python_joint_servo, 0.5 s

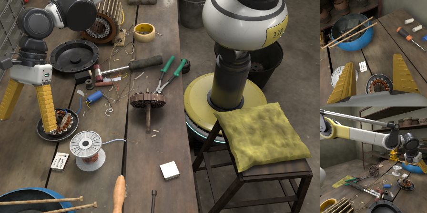R joints 99 77 101 25 61 -44, -15 -935 889, 29 -54 -79, -88 -48 0, 111. Torso joints 81. Camera 570 -1017 1526, -47 44 -76, 69 72 -1
arm.servo_j([1.721, 1.344, 1.770, 0.436, 1.058, -0.762])
arm.gripper.move(0.111)
torso.move(0.081)

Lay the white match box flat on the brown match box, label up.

arm.servo_j([1.720, 1.333, 1.764, 0.435, 1.058, -0.761])
torso.move(0.041)
